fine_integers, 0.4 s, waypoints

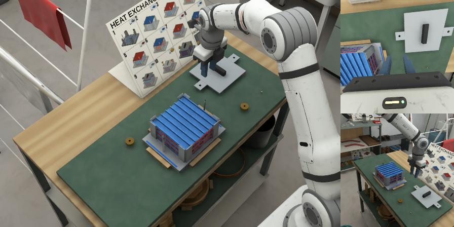R 640 -176 1000, 0 0 -100, 8 -100 0, 31. Base. Camera -12 539 2047, 46 -38 -80, -65 -76 -1
64011,-17587,99999,-31353,-1282,-17,3115,0,0,0

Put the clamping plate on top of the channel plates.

67947,-26095,97148,-31412,-1301,-116,3116,15,0,1
